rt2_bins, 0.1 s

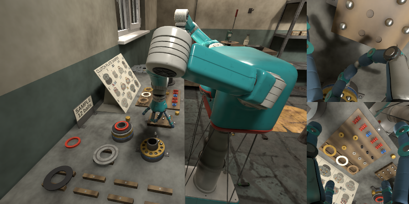R 280 -292 1152, 0 0 -100, 0 100 0, 126, tips 0 -72 123, 71 0 123, 0 71 123, -71 0 123. L 370 120 907, 4 -2 -100, -44 -90 0, 8, tips 0 11 111, 86 0 117, 0 -11 110, -87 0 116. Camera 318 713 1366, 11 -85 -51, -99 -13 1

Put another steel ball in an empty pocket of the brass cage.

0 128 128 128 128 128 128 0 128 128 128 128 128 128 128 128 128 128 128 128 125 140 132 127 124 126 255 128 128 128 128 128 128 128 128 128 128 128 128
